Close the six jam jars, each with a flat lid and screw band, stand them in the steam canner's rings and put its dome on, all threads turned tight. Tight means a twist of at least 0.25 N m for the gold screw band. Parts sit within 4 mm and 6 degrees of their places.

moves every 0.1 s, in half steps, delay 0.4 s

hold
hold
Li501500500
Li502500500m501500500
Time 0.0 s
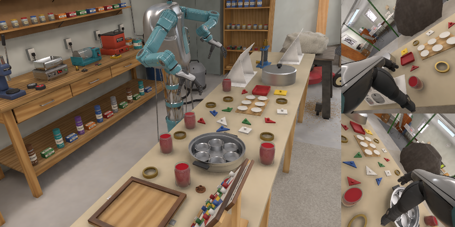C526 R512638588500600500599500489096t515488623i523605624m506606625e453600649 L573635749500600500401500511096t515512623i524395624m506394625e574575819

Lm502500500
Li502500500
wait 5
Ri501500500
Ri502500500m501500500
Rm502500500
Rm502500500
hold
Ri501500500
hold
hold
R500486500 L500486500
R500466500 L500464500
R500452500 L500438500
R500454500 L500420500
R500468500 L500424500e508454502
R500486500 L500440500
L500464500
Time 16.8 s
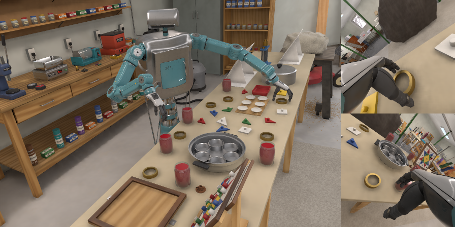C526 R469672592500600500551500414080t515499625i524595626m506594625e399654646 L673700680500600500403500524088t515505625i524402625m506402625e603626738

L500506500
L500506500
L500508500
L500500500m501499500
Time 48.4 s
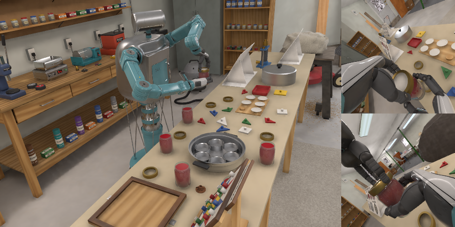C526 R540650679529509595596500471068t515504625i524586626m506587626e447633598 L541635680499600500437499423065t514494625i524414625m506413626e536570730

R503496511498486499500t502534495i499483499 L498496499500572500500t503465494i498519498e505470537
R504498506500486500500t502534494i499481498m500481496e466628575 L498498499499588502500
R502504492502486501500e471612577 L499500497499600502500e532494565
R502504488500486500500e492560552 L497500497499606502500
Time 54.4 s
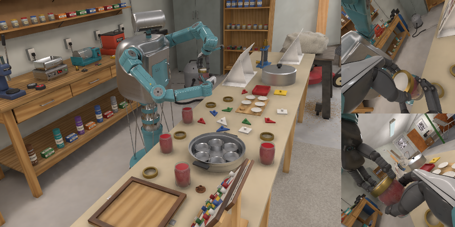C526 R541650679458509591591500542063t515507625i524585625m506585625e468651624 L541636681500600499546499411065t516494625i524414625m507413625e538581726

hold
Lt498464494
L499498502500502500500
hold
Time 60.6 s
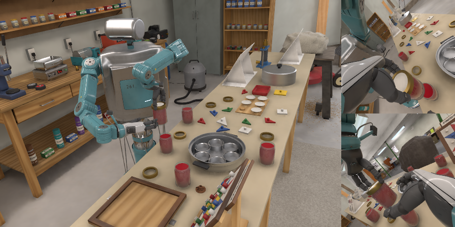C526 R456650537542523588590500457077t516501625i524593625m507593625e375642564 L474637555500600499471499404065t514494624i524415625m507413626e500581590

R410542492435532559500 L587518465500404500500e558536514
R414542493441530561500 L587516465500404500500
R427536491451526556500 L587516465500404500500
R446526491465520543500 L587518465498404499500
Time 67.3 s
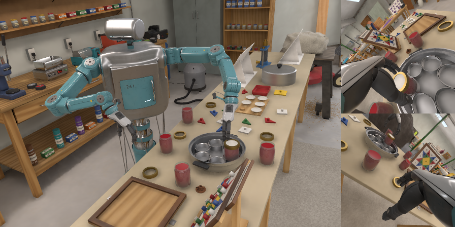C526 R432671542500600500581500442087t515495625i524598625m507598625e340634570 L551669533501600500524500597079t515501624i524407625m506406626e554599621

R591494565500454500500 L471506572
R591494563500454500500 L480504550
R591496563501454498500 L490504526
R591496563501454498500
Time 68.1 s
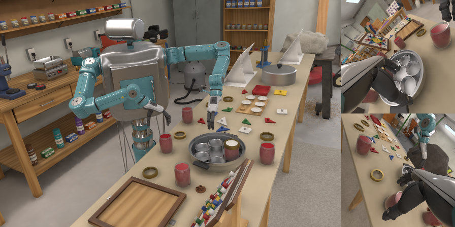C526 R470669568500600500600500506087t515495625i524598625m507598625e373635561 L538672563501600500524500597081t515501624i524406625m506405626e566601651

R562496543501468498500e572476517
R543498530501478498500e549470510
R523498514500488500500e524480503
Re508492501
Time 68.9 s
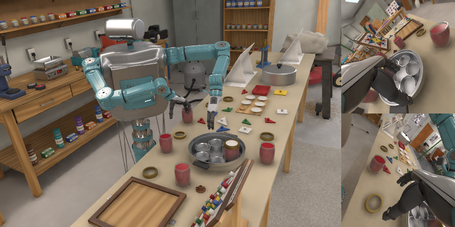C526 R496668586499600501586500551087t515496625i524598625m507598625e407628566 L538672563501600500524499597081t515501624i524406625m506405626e566601651

B494510513
B489519527
B483528541
B477537553
B473543562
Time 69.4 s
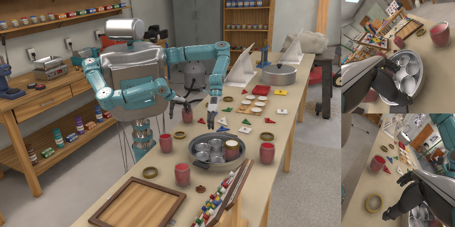C526 R497668587500600501586500551087t515496625i524598625m507598625e407628566 L539672563501600500524499597081t515501624i524406625m506405626e566601652

B470547568
B468549571
B468549572
B469547569
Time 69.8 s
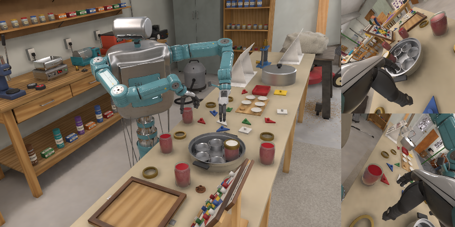C526 R517668609500600501578500563087t515495625i524598625m507598625e436628578 L563672592501600501510499600081t515501624i524405625m506405626e578601690

B472543564
R499498497501500498500 B476537555
B481530544
B487521531
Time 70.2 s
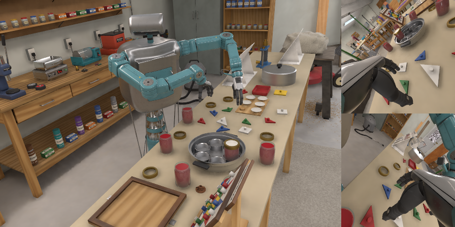C526 R541668645499600500564500576087t515495625i524598625m507598625e463628596 L588672637500600500491500600081t515501624i524405625m506405626e585601729

B493512518
hold
hold
hold
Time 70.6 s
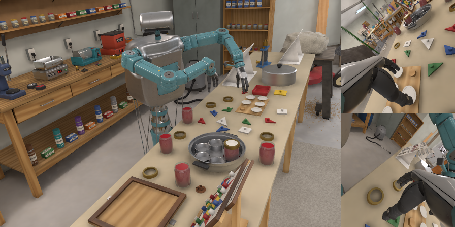C526 R555667680500600500550500586087t515495625i524598625m507598625e487628618 L603672680500600500474500597081t515501624i524405625m506405626e584601770

R499500502
hold
hold
hold
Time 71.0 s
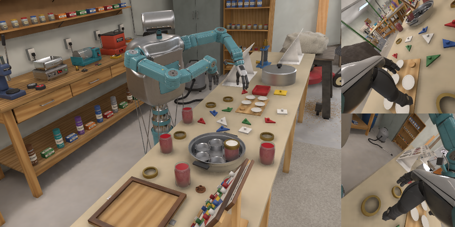C526 R557668686500600500548500588087t515495625i524598625m507598625e490628622 L605672687500600500471500596081t515501624i524405625m506405626e583601777

R497520497500520500500e491494482 L484500484
R494544492500540500500e482498471 L469500467
R488566484498558499500e471522474 L450500446
R488578484500566500500e466554489 L437500434
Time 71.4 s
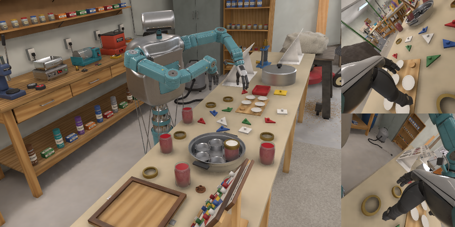C526 R557668686500600500548500588087t515495625i524598625m507598625e490628622 L605672687500600501471500596081t515501624i524405625m506405626e583601777

R490578491500554500500 L432500430
R493570496500534500500 L437502434
R497556497500516500500 L452500447
R499544497500506500500 L465500464
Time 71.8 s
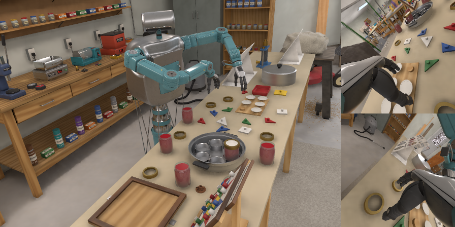C526 R556676684500600500568500573087t515496625i524598625m507598625e487630618 L599672681500600501471499596081t515501624i524405625m506405626e584600772

R500524500 L481500481
R499508502
hold
hold
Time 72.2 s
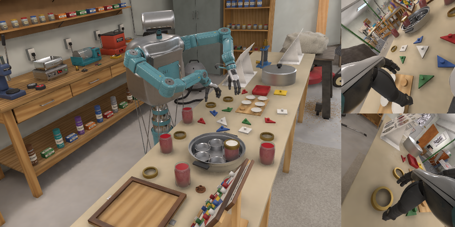C526 R554690683500600500585500552087t515495625i524598625m507598625e482640619 L586672668500600501471499596081t515501624i524405625m506405626e588600760

hold
hold
hold
hold
L501500498
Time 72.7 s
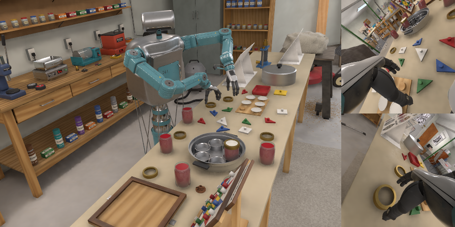C526 R554693683500600500586500551087t515495625i524598625m507598625e481642620 L584672666500600500471500596081t515501624i524405625m506405626e588600757

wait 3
R495510509
R489520515
R489526515
R493526508t500501500i500497500m500497500
R497526503t500504500i500495500m500495500
R500524500i500495500m500495500
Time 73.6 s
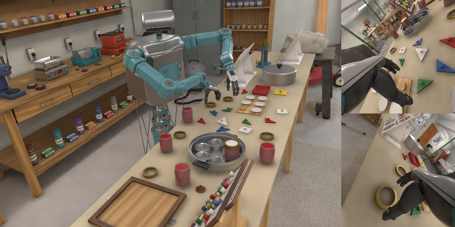C526 R553694684500600500586500551087t515496625i524598625m507598625e481642620 L584672665500600500471500596081t515501624i524405625m506405626e588600757

R500516500i500495500m500495500
Rt500503499i500495500m500495500
Rt500503499i500495500m500495500
Rt500504500i500495500m500495500
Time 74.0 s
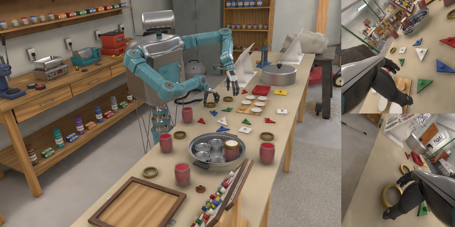C526 R552700685500600500586500551081t516498625i523594625m507595625e480645621 L584672665500600500471500596081t515501624i524405625m506405626e588600757

Rt499506500i500495500m500495500
Rt499502500i500499500m500495500
Rt500502500i500499500m500499500
Rt501515500i500493500m500494499
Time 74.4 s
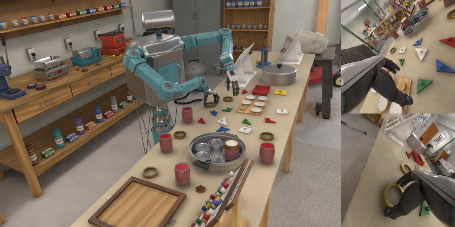C526 R552701685500600500586500551072t516502624i523588625m507589625e480646622 L584672665500600500471500596081t515501624i524405625m506405626e588600757

Rt502529498i499487499m500489498
Rt503538495i499482499m499483497
Rt502536495
Rt502537494i499480498m499481496
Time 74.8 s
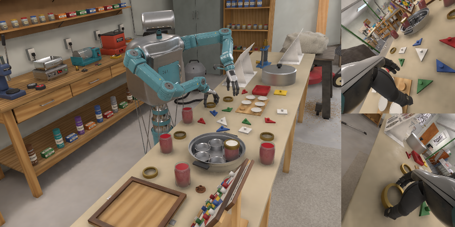C526 R552701685500600500586500551070t515502624i524587625m507586625e480646622 L584672665500600500471500596081t515501624i524405625m506405626e588600757

hold
R500488500 L511502506500492500500
R500466500 L529504514500478500500
R500444500 L553508525500460500500
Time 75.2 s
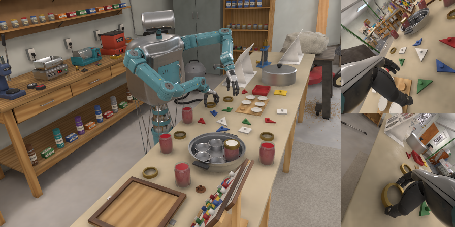C526 R552701685500600500586500551066t515505624i524586625m506586625e480646622 L584672665500600500471500596081t515501624i524405625m506405626e588600757

R500432500e514466483 L574512536500444500500e498508520
R500434500e513464485 L589514543500432500500e496508518
R500444500e512470489 L595514545500428500500e499510510
R500462500500500500500 L594514547500426500500e500510500
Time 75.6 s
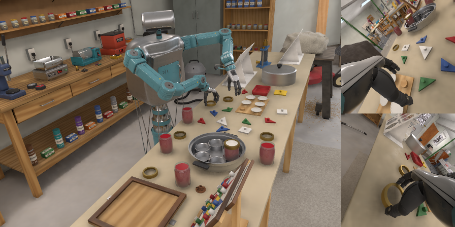C526 R552697685500600500586500551065t515505624i524586625m506586625e480645621 L588673667500600500461500592081t515501624i524405625m506405626e588601758

R500482500 L594514547500426500500e501508496
L597512546501426498500e503508484
L597514546501428498500e504508474
L595514545501428498500
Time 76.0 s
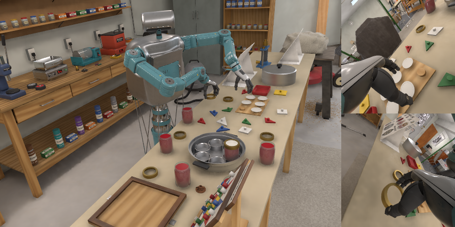C526 R552684685500600500586500551065t515505624i524586625m506586625e483638618 L606675676499600500422499563081t515501624i524405625m506405626e588603761

L591514544501428498500
L578524538500438500500
L559538527500456500500
L534546517501474498500
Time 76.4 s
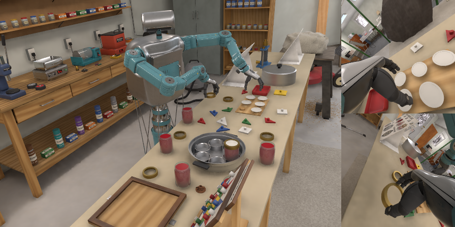C526 R552682685500600500586500551065t515505624i524586625m506586625e483637618 L627678686499600499401499515081t515501624i524405625m506405626e588605759

L515546507501488498500
L502534501
L501516498
hold
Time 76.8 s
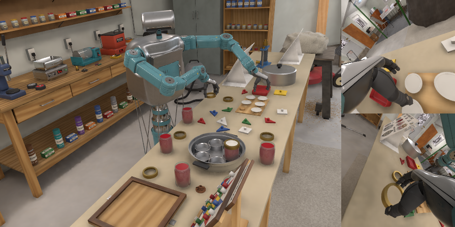C526 R552683685500600500586500551065t515505624i524586625m506586625e483637618 L641684693499600499403499476081t515501624i524405625m506405626e589608751

L500500500
hold
hold
hold
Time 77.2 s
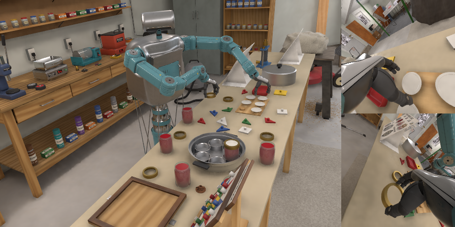C526 R552683685500600500586500551065t515505624i524586625m506586625e483637618 L642690693500600499404500473081t515501624i524405625m506405626e588612748

L500510487
L501518477502500501500e498506466
Rt503536494i497480498m501482497 L500524479
L502524488
L501528496
L500524500
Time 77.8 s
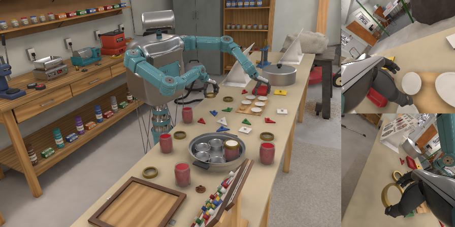C526 R552683685500600500586500551065t515505624i524586625m506586625e483637618 L642691693500600499404500473081t515501624i524405625m506405626e588613747

L500516500
hold
L500500500
Lt500497500i500503500m500502500
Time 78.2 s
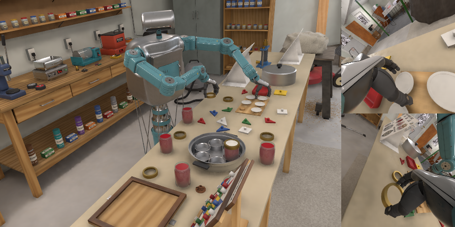C526 R552683685500600500586500551065t516505624i523586625m507586625e483637618 L643696690500600500404500473081t515501624i524405625m506405626e588615741

Lt500495500i500505500m500504500
Lt500495500i500505500
Lt500495500i500505500m500504500
Lt500495500i500505500m500505500
Lt500495500i500505500
Lt499495500i500505500m500505500
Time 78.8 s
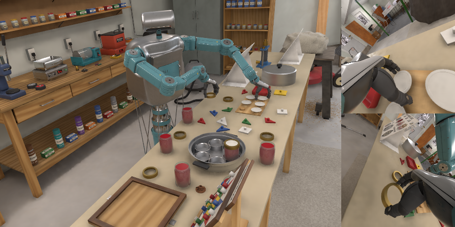C526 R552683685500600500586500551065t516505624i523586625m507586625e483637618 L642698690500600500404500473074t516498624i524409625m506408626e588616741

Lt499495500i500505500m500505500
Lt500501500i499500500m500505500
Lt500499500i500501500m500500499
Lt501498500m500500499
hold
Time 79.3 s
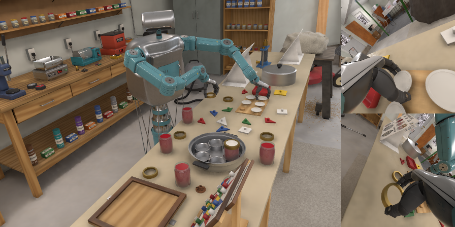C526 R552683685500600500586500551065t516505624i523586625m507586625e483637618 L643698690500600500404500473064t515493624i524415625m506413626e588616741

Lt500497500
hold
hold
R492494480500494500500 L500478500
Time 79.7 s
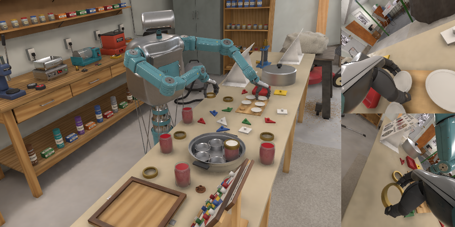C526 R552683685500600500586500551065t516505624i523586625m507586625e483637618 L643698690500600500404500473063t515493624i524415625m506415625e588616741

R482486457500488500500 L496454499
R474476431500484500500 L476444490500506500500
R466472416500480500500 L450452484500514500500
R463468406500476500500 L424464476500522500500e504470527
R462468404500474500500 L405474468500526500500e503474518
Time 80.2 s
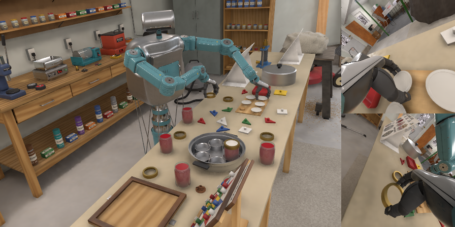C526 R551682684500600500585500553065t516505624i523586625m507586625e482637617 L643697690500600500404500473063t515493624i524415625m506415625e588616741

R460468401500474500500 L396480465502528501500e501482509
R460470401500476500500 L392480463501528503500e500488500
R460474401501476503500 L391482465501528503500e500488494
R461478399501474503500 L391480465499530502500e500490487
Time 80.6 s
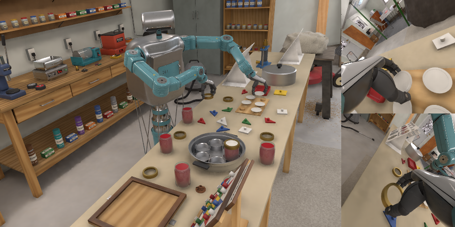C526 R545677668501600500577500564065t516505624i523586625m507586625e472632604 L633686687500600500402500482063t515493624i524415625m506415625e589610747

R461482397499474502500 L392482463500530500500e500492481
R459486399500476500500 L392482463500528500500e499494470
R459492399500476500500 L394480464501528503500e498492461
R459498399499474502500 L393482466501530503500e497492457
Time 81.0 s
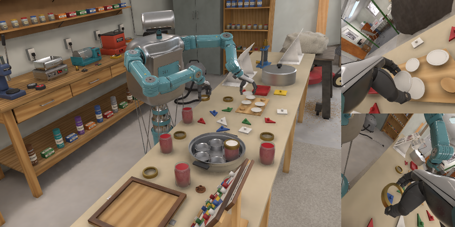C526 R536671647501600500564500577065t516505624i523586625m507586625e459626595 L611682679500600500400500502063t515493624i524415625m506415625e589606748

R460500397499474502500 L394480464499530502500e494490448
R459500399497476501500 L394480464500528500500
R462500402498476499500 L392480463500528500500
R466500409500478500500 L392482463499530502500
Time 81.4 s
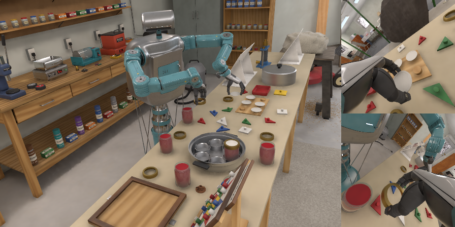C526 R528668626501600500549499587065t516505624i523586625m507586625e449624590 L589678672501600500403501523063t515493624i524415625m506415625e589605742

R473502428499482502500t501536494i499480498 L393482466501530503500e477494428
R480500452497488501500 L393482466502528501500e471492421
R491500476 L397480467500528500500e466492424
L405482470499526502500e465494432
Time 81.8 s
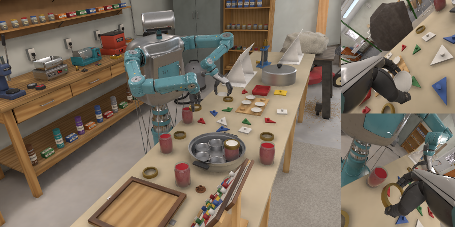C526 R519668605501600500533499594065t516505624i523586625m507586625e445623589 L566674664501600500410501543063t515493624i524415625m506415625e587603730

L426486476499520502500e469494446
R500500500 L449490482500514500500
L474496490500508500500
hold
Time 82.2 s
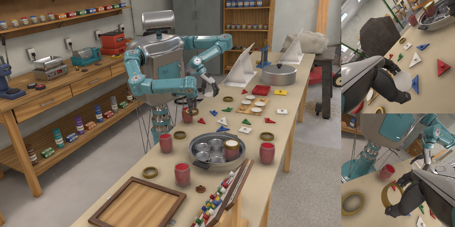C526 R515668594501600500524499597065t515505624i524586625m507586625e446621589 L541669657501600500422501562063t515493624i524415625m506415625e579602711

L500500500
hold
hold
Rt503536494m499482496 B500496503
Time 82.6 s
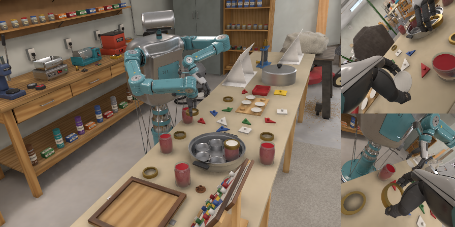C526 R515668593500600500524500597065t515505624i524586625m507586625e445621589 L532668653501600500428500569063t515493624i524415625m506415625e576601705

B499486511
B498472522
B497458533
B496448540
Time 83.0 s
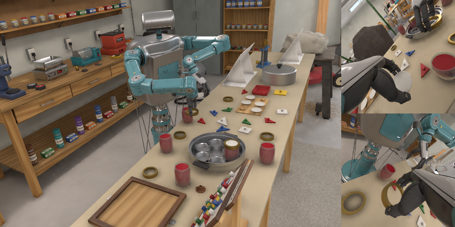C526 R515668594500600500524500597065t515505624i524586625m507586625e445621588 L532668653500600500428500569063t515493624i524415625m506415625e576601706

B496443545
B497442546
B497445544
B497452538
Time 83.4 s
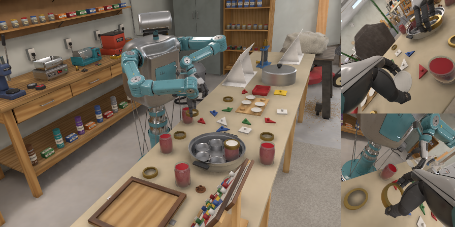C526 R514668590500600500518500598065t515505624i524586625m506586625e445621580 L528668651500600500424500565063t515493624i524415625m506415625e568601705

B498463530
B499477519
R503500503 B499491508
hold
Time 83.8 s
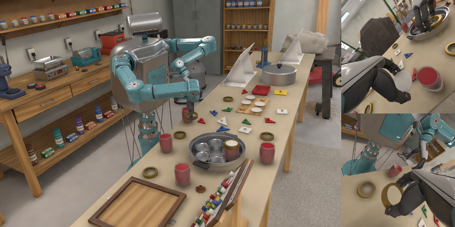C526 R513668581500600500504500600065t515505624i524586625m506586625e446621562 L518667643500600500415500553063t515493624i524415625m506415625e551601703

hold
hold
hold
hold
